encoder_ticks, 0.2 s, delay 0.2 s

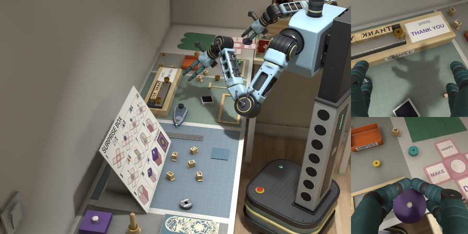R joints 58 64 -67 137 -139 76 -27, 469 -172 147, 62 10 -77, 16 -99 0, 0, tips 19 -4 130, 19 9 130, -19 32 131, -19 -32 131. L joints 4 37 -2 137 24 -96 123, 471 291 152, 64 9 -77, 14 -99 0, 112, tips 19 66 131, 19 -66 131, -19 -66 131, -19 66 131. Torso joints 675. Base. Camera -644 1845 1208, 51 -64 -57, -79 -62 0
2707,2771,1283,3607,469,2918,1746,0,19,-4,130,19,9,130,-19,32,131,-19,-32,131,2093,2469,2029,3611,2318,953,3451,112,19,66,131,19,-66,131,-19,-66,131,-19,66,131,675,0,0,2048

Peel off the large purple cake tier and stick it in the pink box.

2709,2783,1290,3574,481,2901,1734,0,19,-3,130,19,7,129,-19,27,130,-19,-27,130,2093,2469,2029,3611,2318,953,3451,112,19,66,131,19,-66,131,-19,-66,131,-19,66,131,675,0,0,2048
